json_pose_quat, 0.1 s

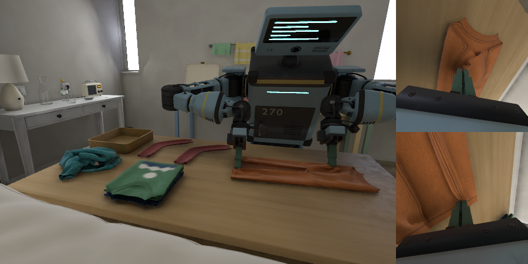R 497 -175 28, 58 2 -81, 81 2 58, 3. L 414 144 36, 47 2 -88, 88 3 47, 3. Base. Camera 1237 -122 354, -93 -25 -27, -26 97 0
{"right": {"position": [0.497, -0.175, 0.028], "rotation": [0.213, 0.665, 0.681, 0.222], "gripper": 0.003}, "left": {"position": [0.414, 0.144, 0.036], "rotation": [0.168, 0.674, 0.698, 0.175], "gripper": 0.003}, "base": [0.000, 0.000, 0.000]}

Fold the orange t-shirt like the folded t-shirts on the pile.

{"right": {"position": [0.496, -0.175, 0.028], "rotation": [0.212, 0.665, 0.682, 0.220], "gripper": 0.006}, "left": {"position": [0.412, 0.143, 0.036], "rotation": [0.167, 0.674, 0.698, 0.173], "gripper": 0.004}}
